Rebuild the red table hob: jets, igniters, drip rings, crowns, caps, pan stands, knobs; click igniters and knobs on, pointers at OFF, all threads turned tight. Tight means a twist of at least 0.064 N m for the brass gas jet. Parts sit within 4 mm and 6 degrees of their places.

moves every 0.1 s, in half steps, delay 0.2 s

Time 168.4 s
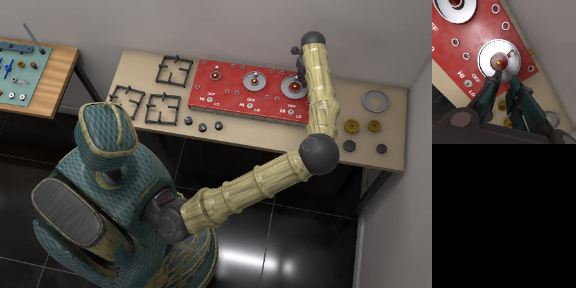C566 R562881484499600500593501537019e546797368

R616516493500550498500e508524520
R612522495500548498500e508530526
R612528495500546498500e510538530
R606532495500544498500e510542534
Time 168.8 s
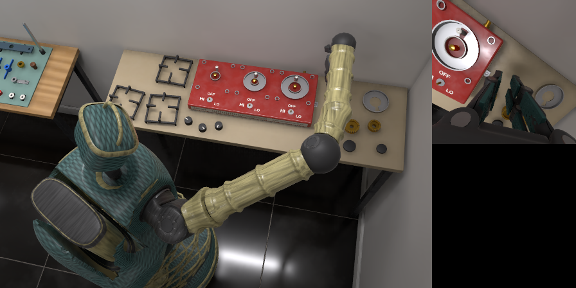C566 R588885483499600500600501500019e548803372

R598538495500542498500e508544536
R584544497500536496500e508546536
R570546499500532496500
R554542499500524498500
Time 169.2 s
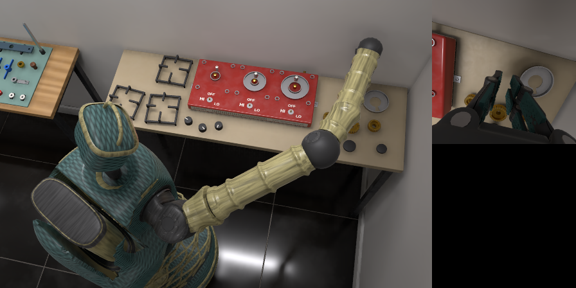C566 R610893481499600500595501469019e550813380

R538536500500516498500
R522528500500510498500
R510520500500506498500
R504510500
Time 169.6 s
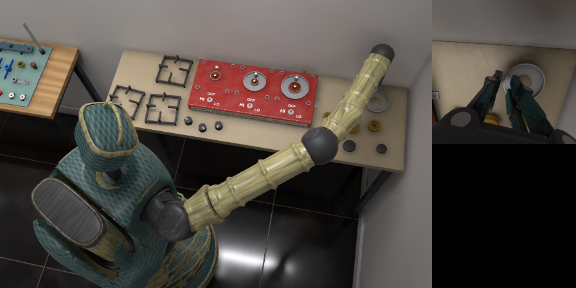C566 R620901481499600500590501456019e551821386

R502504500
hold
R498500502
hold
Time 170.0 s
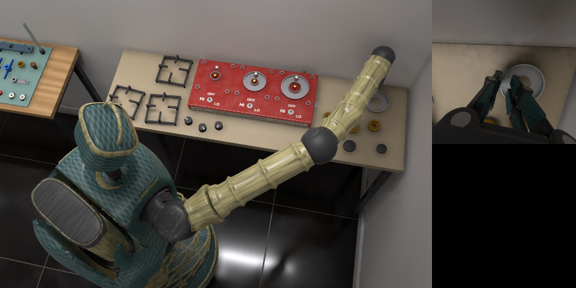C566 R621903481500600500589500455019e551822386

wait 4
R498498500
hold
hold
hold
R496516498
R494532494
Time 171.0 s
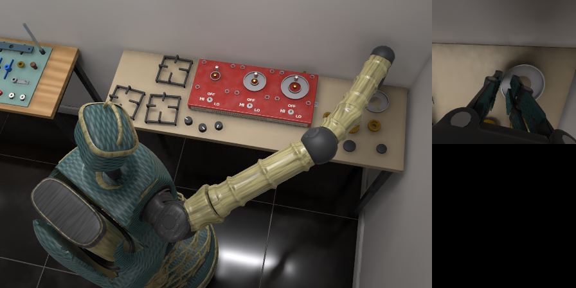C566 R621903481500600500589500455019e551822386

R496536496
R498528498
R498516500
hold
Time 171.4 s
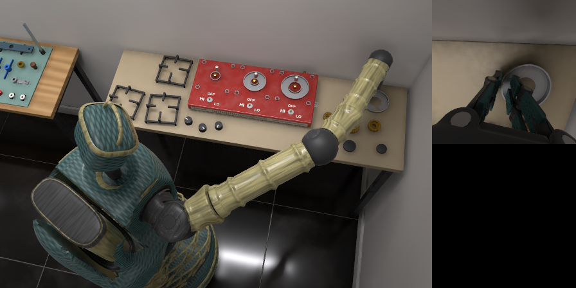C566 R620909480500600500589500455019e552824386

hold
R500498500500500500480
hold
hold
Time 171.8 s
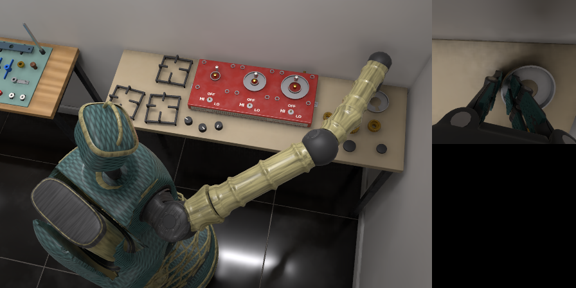C566 R620910480500600500589500455016e552824386

hold
hold
hold
R492490502500498500500
R486480502500494500500e502492488
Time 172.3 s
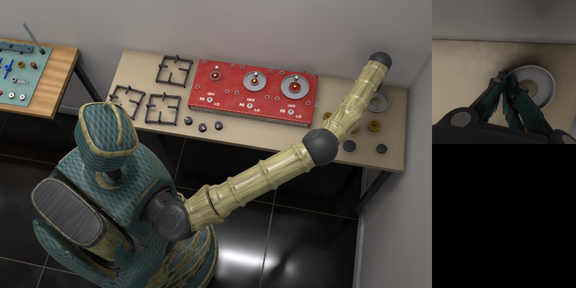C566 R620911480500600500589500455007e552824386

R474468500500488500500
R462462500500480500500
R446456503500470500500
R430452505500462500500
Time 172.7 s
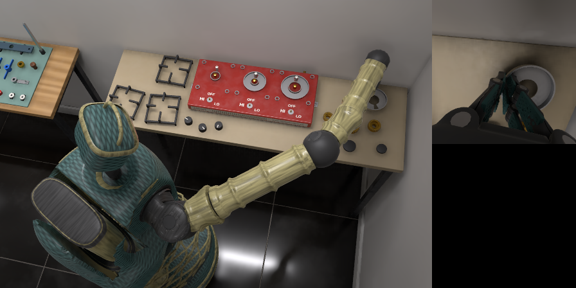C566 R615905480500600500593500463007e552819382

R414452505500454500500
R400454505498446502500e494458464
R392460507498440502500e494464468
R388468509498438502500e494470474
